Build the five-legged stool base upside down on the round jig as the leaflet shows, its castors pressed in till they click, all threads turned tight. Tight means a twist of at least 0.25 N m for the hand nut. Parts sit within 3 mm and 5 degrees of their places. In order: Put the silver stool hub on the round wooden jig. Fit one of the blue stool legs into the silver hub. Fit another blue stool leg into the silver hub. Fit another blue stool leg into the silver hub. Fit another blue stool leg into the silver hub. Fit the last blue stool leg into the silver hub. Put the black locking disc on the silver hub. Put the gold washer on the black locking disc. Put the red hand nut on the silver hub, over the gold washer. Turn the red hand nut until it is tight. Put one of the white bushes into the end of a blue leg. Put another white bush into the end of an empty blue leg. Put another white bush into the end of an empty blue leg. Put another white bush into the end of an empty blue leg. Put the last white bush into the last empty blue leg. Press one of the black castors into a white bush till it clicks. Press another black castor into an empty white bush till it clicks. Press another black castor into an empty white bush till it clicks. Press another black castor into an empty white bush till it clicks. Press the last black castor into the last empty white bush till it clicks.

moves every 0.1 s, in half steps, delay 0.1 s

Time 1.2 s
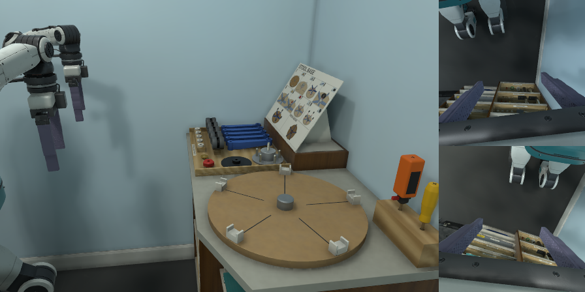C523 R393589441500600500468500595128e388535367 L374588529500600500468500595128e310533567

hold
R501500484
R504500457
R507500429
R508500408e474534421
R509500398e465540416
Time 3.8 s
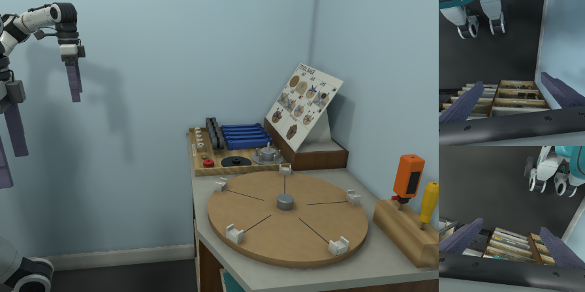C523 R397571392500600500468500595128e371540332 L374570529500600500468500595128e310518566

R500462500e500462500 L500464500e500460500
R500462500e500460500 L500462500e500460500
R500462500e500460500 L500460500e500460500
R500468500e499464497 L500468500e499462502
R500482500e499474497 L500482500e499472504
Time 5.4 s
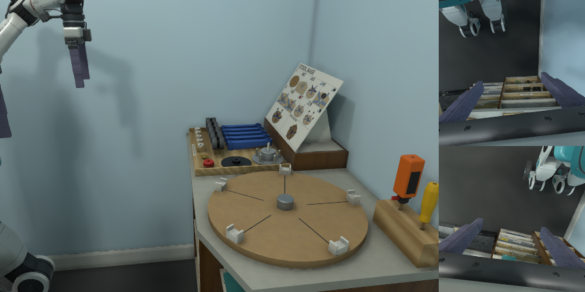C523 R393559383500600500479500598128e362526326 L385558521500600500479500598128e323503566

L500500498 B510499445
B508500455
B505500471
B503500489
R500500504 L498500504 B506500498
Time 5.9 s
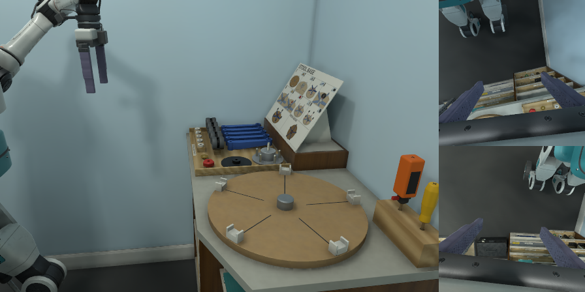C523 R386559369500600500495500600128e343526318 L401558506500600500495500600128e350503560

B513500497
B523500492
B533500488
B541499486
L502500500 B547499484
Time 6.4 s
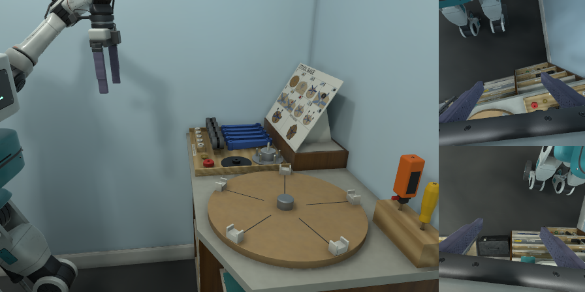C523 R395559368500600500498500600128e350526317 L414558504500600500498500600128e362503560

B553499481
B559499479
R502500498 B563499478
B565499477
B567498476
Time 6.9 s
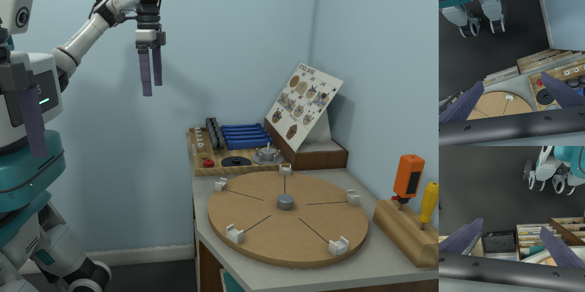C523 R421559361500600500506500600128e371526315 L450558496500600500506500600128e401503556

B567498477
B566499477
B564499478
B560499479
B555499480
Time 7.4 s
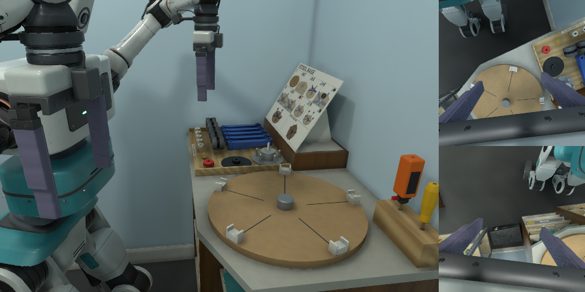C523 R452559351500600500516500599128e400526309 L494558482500600500515500599128e456503545

B549499482
B543499485
B535499488
B527500491
B518500494
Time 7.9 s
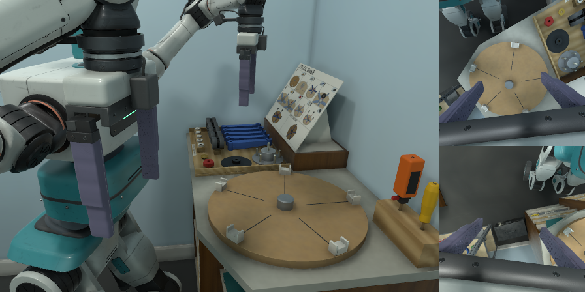C523 R468559343500600500521500598128e413526305 L517558473500600500520500598128e480503538

B509500497
hold
hold
hold
hold
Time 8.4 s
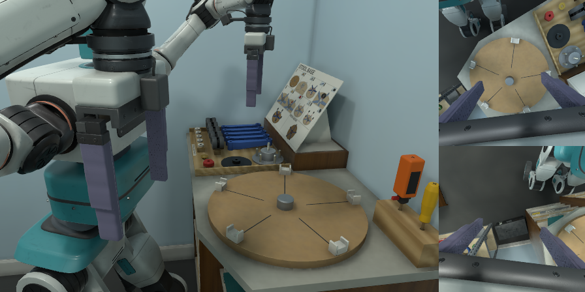C523 R470559342500600500521500598128e416526304 L520558471500600500521500598128e486503537

hold
E510505
E534518
E568534
E598550
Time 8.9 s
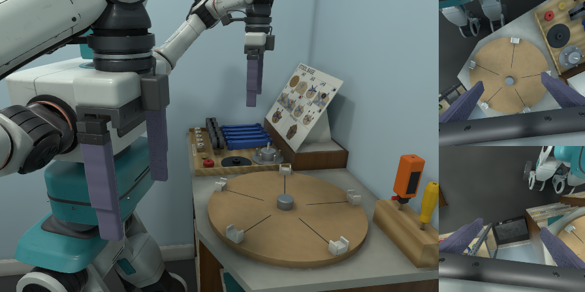C523 R471559342500600500521500598128e416526304 L520558471500600500521500598128e486503537

E615559
E615559
E597550
E565533
hold
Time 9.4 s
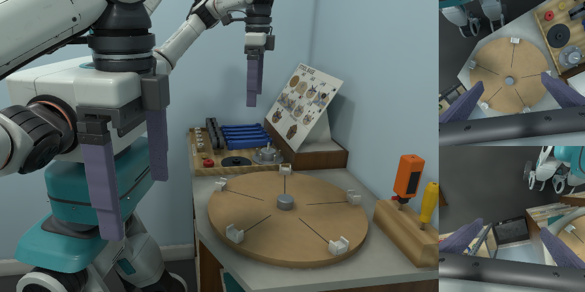C523 R471559342500600500521500598128e416526304 L521558471500600500521500598128e486503537

hold
hold
hold
hold
hold
L509518526500498500460
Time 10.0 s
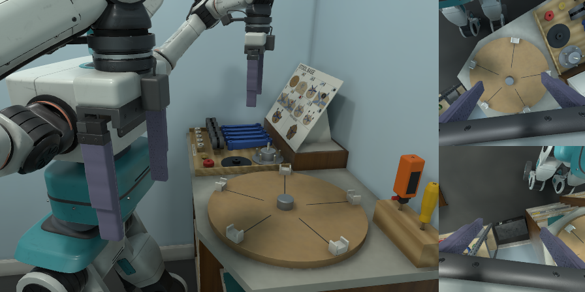C523 R471559342500600500521500598128e416526304 L521558471500600500521500598128e486503537

L517538556500494500460
L524554580500492500460
L530564593500490500460e482554561
L532568597500486500460e475558560
L531568598500486500460e474560554
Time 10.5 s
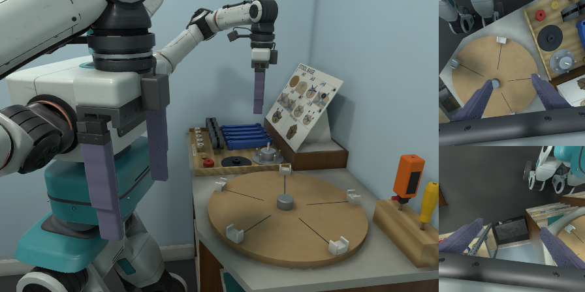C523 R471559342500600500521500598128e416526304 L527571490500600499514501599076e483513548

L531568600503486499461
L531568600503484499500
L531568600503484499500
L532568598503484499500e479562529
L532570598501486498500e479560525
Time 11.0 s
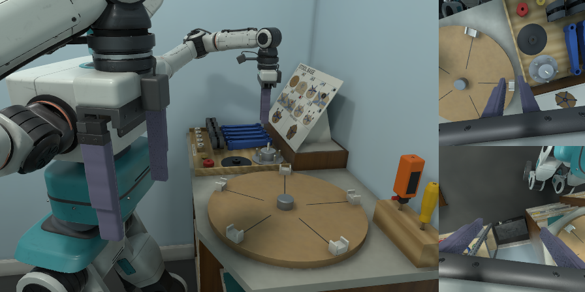C523 R471559342500600500521500598128e416526304 L535590518500600500500500600027e476530561

L532570598501486498500e480546519
L533570597503488499500e486538513
L530572588503490499500
L523566568501492498500
L516552544501496498500
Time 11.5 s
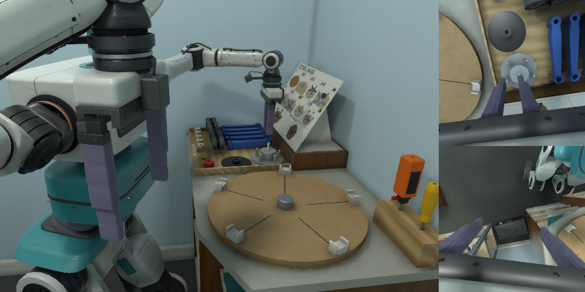C523 R471559342500600500521500598128e416526304 L543610543499600500488500599027e472543566

L509530521
hold
hold
hold
hold
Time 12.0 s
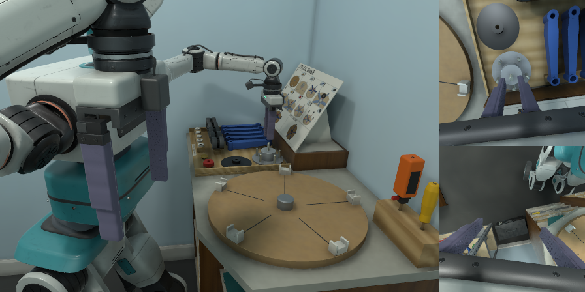C523 R471559342500600500521500598128e416526304 L544616547500600500487500599027e472544566

L501514498
L502530497500498500500
L503540499
L502540501
L500534500
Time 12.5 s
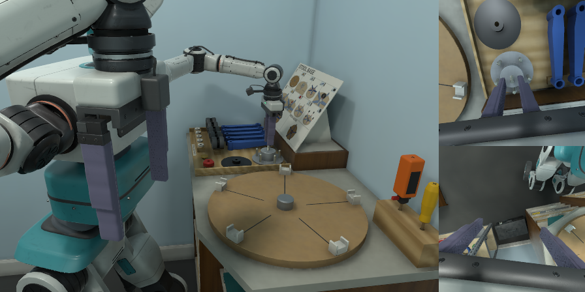C523 R471559342500600500521500598128e416526304 L545622547500600500486500599027e473545566

L500526500
L500514500
hold
hold
L500500500498500499474
hold
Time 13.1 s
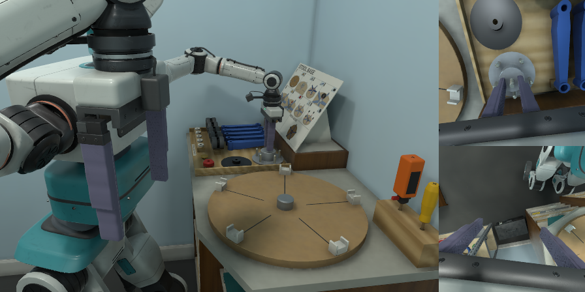C523 R471559342500600500521500598128e416526304 L545627547500600500486500599027e473546565

hold
hold
hold
hold
L500496500
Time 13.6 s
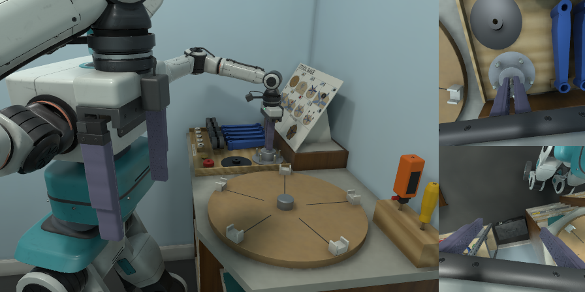C523 R471559342500600500521500598128e416526304 L545627547500600500486500599009e473546566

L500470500
L498440495
L492420470
L484418443
L479440415
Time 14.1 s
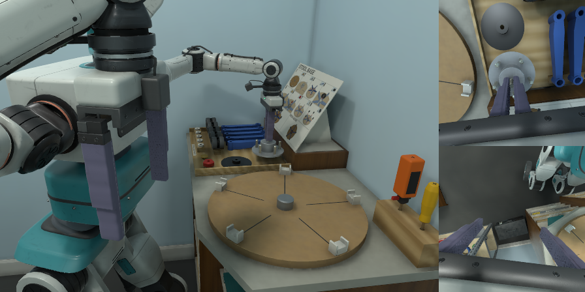C523 R471559342500600500521500598128e416526304 L543614543500600500486500599009e472545566

L477468395
L479486387
L484494383
L489498381
L494500381
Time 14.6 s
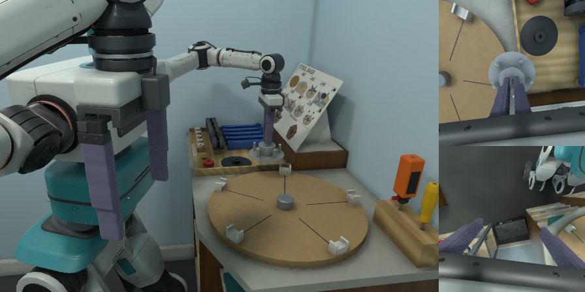C523 R471559342500600500521500598128e416526304 L538608513500600500486500599009e479541562

L501498381e567470444
L507500382e567466435
L513500383e568472426
L517502385e565480417
L523506387e562488411
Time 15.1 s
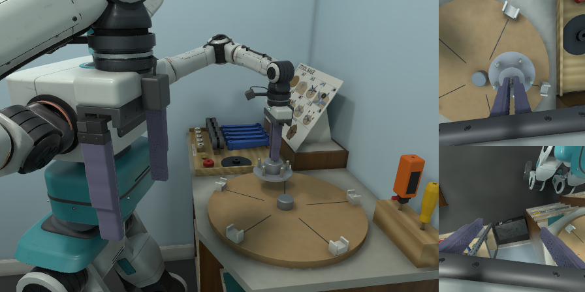C523 R471559342500600500521500598128e416526304 L540609481500600500486500599009e497533545

L528510394e553492411
L524518417
L517522445
L509514475
L503504495
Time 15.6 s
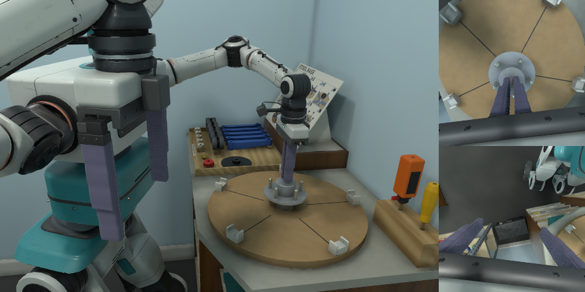C523 R471559342500600500521500598128e416526304 L545614458500600500486500599009e510532524

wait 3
L500496500
hold
L500494500
hold
hold
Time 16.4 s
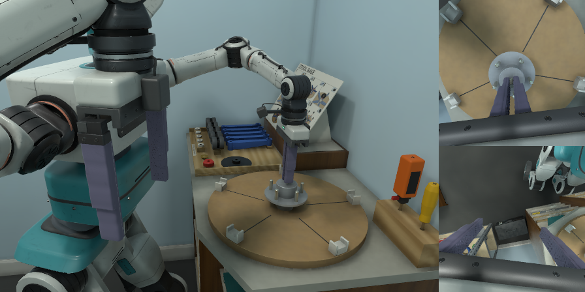C523 R471559342500600500521500598128e416526304 L545614458500600500486500599009e510532524

hold
L500500500
L500502500
L502504501502500501500
L500506500
L500510500
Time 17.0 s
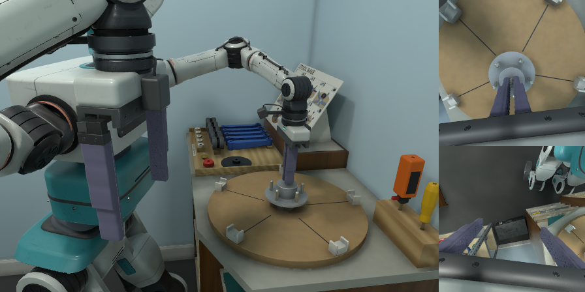C523 R471559342500600500521500598128e416526304 L546615458500600500486500599009e511533523

L499510502
L497508501
L498508499
L500508500
L500508500
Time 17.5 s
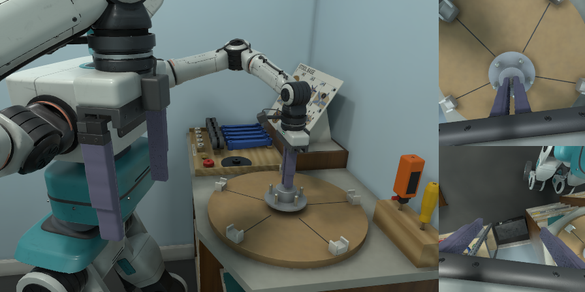C523 R471559342500600500521500598128e416526304 L546618458500600500486500599009e511534523

L500508500
L500508500
L500508500
L500508500
L500508500
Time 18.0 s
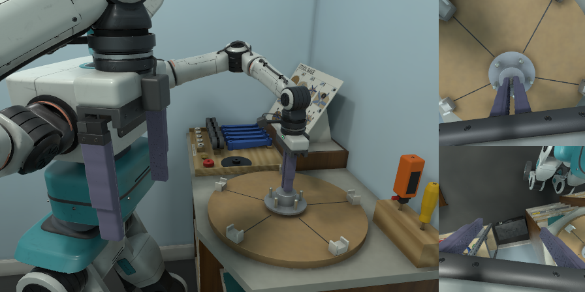C523 R471559342500600500521500598128e416526304 L546621458500600500486500599009e511536523

L500508500
L500508500
L500506500
hold
L498500499
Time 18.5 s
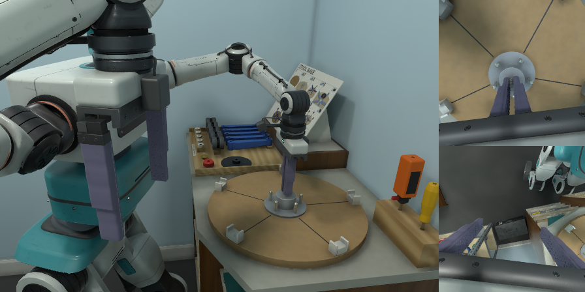C523 R471559342500600500521500598128e416526304 L546624458500600500486500599009e512537523

hold
hold
L500502500500502500527
hold
hold
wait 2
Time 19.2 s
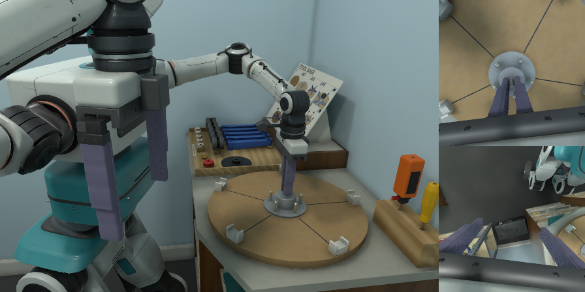C523 R471559342500600500521500598128e416526304 L546624458500600500487500599024e512537523

hold
L499488502
L499456502e494474503
L495436520
L486442566
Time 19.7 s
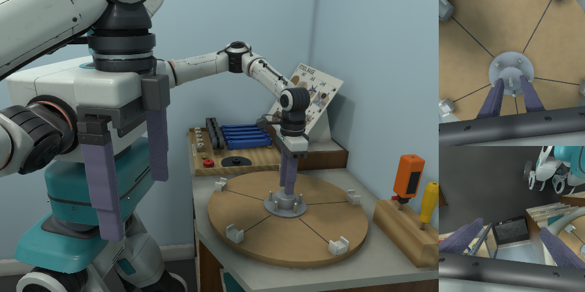C523 R471559342500600500521500598128e416526304 L546620459500600500487500599036e511535523

L478462603
L476484620
L475502626e431512594
L474510626
L473512625
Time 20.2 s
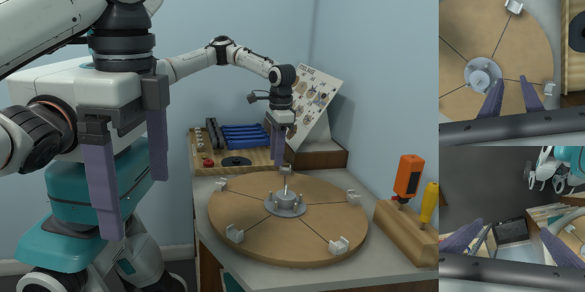C523 R471559342500600500521500598128e416526304 L540611485501600499487501599036e496534546

L474516628
L475514626
L474514623
L476514624
L475514626
